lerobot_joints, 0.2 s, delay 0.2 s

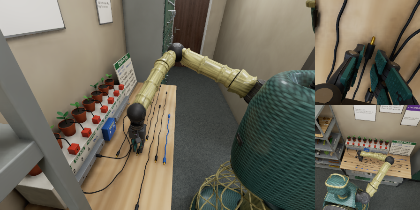R joints 107 28 64 111 -82 -68 -15, 661 -10 27, 0 0 -100, 100 5 0, 23. Torso joints 563. Base. Camera 488 494 652, 13 -82 -55, -98 -17 3
{"j1.pos": 106.6, "j2.pos": 28.3, "j3.pos": 63.9, "j4.pos": 110.7, "j5.pos": -82.0, "j6.pos": -68.3, "j7.pos": -15.3, "grip.pos": 21, "t1.pos": 563.5, "forward.pos": 0.0, "left.pos": 0.0, "turn_left.pos": 0.0}

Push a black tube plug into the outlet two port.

{"j1.pos": 106.3, "j2.pos": 28.1, "j3.pos": 63.4, "j4.pos": 110.7, "j5.pos": -82.5, "j6.pos": -67.8, "j7.pos": -15.1, "grip.pos": 21, "t1.pos": 563.5, "forward.pos": -0.1, "left.pos": 0.0, "turn_left.pos": 0.0}
